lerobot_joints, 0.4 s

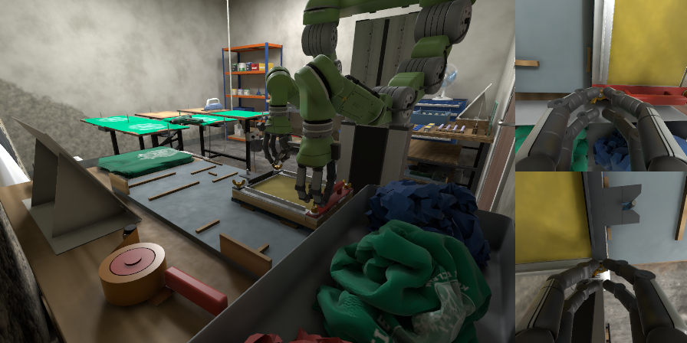R joints -7 -46 89 65 127 138 -132, 399 -159 104, 0 0 -100, -6 -100 0, 3, tips 18 -9 146, 18 10 146, -18 9 147, -18 -10 146. L joints -11 31 21 55 119 151 131, 590 93 105, -11 0 -99, -99 -4 11, 3, tips 19 10 147, 18 -9 147, -18 -10 147, -18 9 147. Torso joints 747. Base. Camera 1073 334 356, -71 -62 -33, -65 76 -1
{"right_j1.pos": -7.0, "right_j2.pos": -46.4, "right_j3.pos": 88.8, "right_j4.pos": 65.4, "right_j5.pos": 127.4, "right_j6.pos": 138.0, "right_j7.pos": -131.8, "right_grip.pos": 3, "right_thumb_x.pos": 18.4, "right_thumb_y.pos": -9.5, "right_thumb_z.pos": 146.2, "right_index_x.pos": 18.4, "right_index_y.pos": 9.8, "right_index_z.pos": 146.1, "right_middle_x.pos": -18.4, "right_middle_y.pos": 9.4, "right_middle_z.pos": 146.5, "right_ring_x.pos": -18.4, "right_ring_y.pos": -9.9, "right_ring_z.pos": 146.3, "left_j1.pos": -11.1, "left_j2.pos": 31.4, "left_j3.pos": 21.4, "left_j4.pos": 55.1, "left_j5.pos": 118.6, "left_j6.pos": 150.7, "left_j7.pos": 131.5, "left_grip.pos": 2, "left_thumb_x.pos": 18.6, "left_thumb_y.pos": 9.5, "left_thumb_z.pos": 146.9, "left_index_x.pos": 18.4, "left_index_y.pos": -9.4, "left_index_z.pos": 146.5, "left_middle_x.pos": -18.4, "left_middle_y.pos": -9.5, "left_middle_z.pos": 147.1, "left_ring_x.pos": -18.4, "left_ring_y.pos": 9.1, "left_ring_z.pos": 146.8, "t1.pos": 747.4, "forward.pos": 0.0, "left.pos": 0.0, "turn_left.pos": 0.0}

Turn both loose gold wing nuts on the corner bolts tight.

{"right_j1.pos": -6.9, "right_j2.pos": -47.0, "right_j3.pos": 89.3, "right_j4.pos": 63.4, "right_j5.pos": 130.1, "right_j6.pos": 134.4, "right_j7.pos": -113.5, "right_grip.pos": 3, "right_thumb_x.pos": 18.4, "right_thumb_y.pos": -9.7, "right_thumb_z.pos": 146.3, "right_index_x.pos": 18.4, "right_index_y.pos": 9.6, "right_index_z.pos": 146.4, "right_middle_x.pos": -18.4, "right_middle_y.pos": 9.7, "right_middle_z.pos": 146.6, "right_ring_x.pos": -18.4, "right_ring_y.pos": -10.0, "right_ring_z.pos": 147.0, "left_j1.pos": -11.0, "left_j2.pos": 32.7, "left_j3.pos": 17.4, "left_j4.pos": 56.6, "left_j5.pos": 120.8, "left_j6.pos": 148.2, "left_j7.pos": 117.5, "left_grip.pos": 3, "left_thumb_x.pos": 18.6, "left_thumb_y.pos": 10.1, "left_thumb_z.pos": 146.8, "left_index_x.pos": 18.4, "left_index_y.pos": -9.5, "left_index_z.pos": 146.2, "left_middle_x.pos": -18.4, "left_middle_y.pos": -9.1, "left_middle_z.pos": 147.3, "left_ring_x.pos": -18.4, "left_ring_y.pos": 10.0, "left_ring_z.pos": 146.6, "t1.pos": 744.9, "forward.pos": -0.1, "left.pos": 0.0, "turn_left.pos": 0.0}
